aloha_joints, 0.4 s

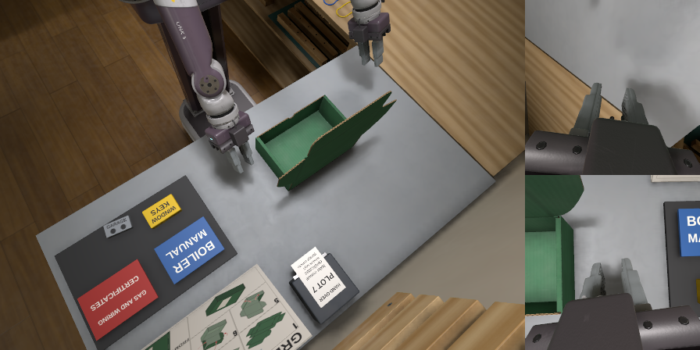R joints 2 8 78 61 -72 1 61, 541 -209 954, 54 -3 -84, 13 -98 12, 25. L joints 12 23 41 102 1 -18 -91, 487 278 955, 51 11 -85, -83 -17 -53, 30. Torso joints 794. Base. Camera 777 -339 1607, -26 22 -94, 58 81 3
[0.203, 0.405, 0.713, 1.787, 0.012, -0.319, -1.584, 0.32, 0.036, 0.146, 1.353, 1.069, -1.265, 0.015, 1.064, 0.26, 0.794, 0.000, 0.000, 0.000]

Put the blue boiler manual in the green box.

[0.203, 0.393, 0.747, 1.763, 0.012, -0.316, -1.584, 0.32, 0.155, 0.290, 1.198, 1.157, -1.304, -0.144, 0.672, 0.26, 0.796, 0.000, 0.000, 0.000]
